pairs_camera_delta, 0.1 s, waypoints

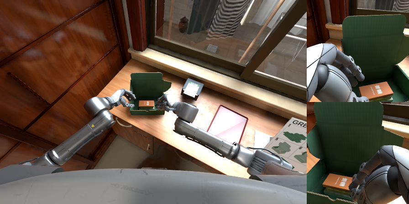R 25 26 803, -58 39 71, 3 -87 50, 0, tips 18 46 132, 24 56 134, 6 56 133, -12 56 131. L -119 -1 779, 59 37 72, 5 87 -49, 29, tips 15 -28 134, 25 -74 136, 7 -73 135, -11 -73 131. Base. Head 2 58. Camera 815, 0 -53 -85

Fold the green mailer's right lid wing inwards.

R: position x=+34 y=-29 z=-8 rotation rx=+0.2 ry=-0.7 rz=-0.8 thumb thumb_x=-1 thumb_y=-4 thumb_z=+3 index index_x=+0 index_y=-1 index_z=+1 middle middle_x=+1 middle_y=+0 middle_z=+2 ring ring_x=+0 ring_y=-1 ring_z=+0 | L: position x=+15 y=+21 z=+22 rotation rx=+2.6 ry=+0.1 rz=-2.5 grip=-6 thumb thumb_x=+0 thumb_y=-3 thumb_z=-1 index index_x=+0 index_y=+3 index_z=-1 middle middle_x=+0 middle_y=+1 middle_z=+0 ring ring_x=+0 ring_y=+1 ring_z=+0 | base forward=+0 left=+0 turn_left=+0.0 | head pan=-0.2 tilt=-0.1
